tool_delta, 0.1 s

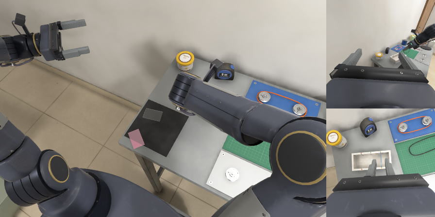R 95 636 411, 36 83 43, 77 0 -64, 24. L -288 489 563, 97 7 24, 24 3 -97, 110. Camera 751, -7 86 51, 100 9 0

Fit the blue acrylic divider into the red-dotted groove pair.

R489499526 L500500500500500500500
